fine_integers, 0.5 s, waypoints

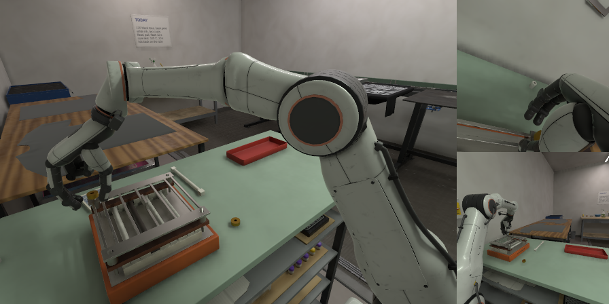R 637 352 137, 0 -2 -100, 35 94 -2, 36, tips 21 38 176, 34 95 178, 9 97 178, -14 57 94, -31 55 85. Base. Camera 57 355 468, 73 -53 -42, -60 -80 -2
63741,35245,13672,-5518,-30917,287,3624,2114,3828,17646,3368,9500,17813,927,9664,17785,-1427,5680,9406,-3059,5504,8475,0,0,0

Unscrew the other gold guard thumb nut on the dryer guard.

66713,34534,13474,-5453,-30896,363,3524,2012,3900,17652,3366,9460,17766,916,9493,17772,-1434,5682,9403,-3032,5499,8479,-26,-3,-6
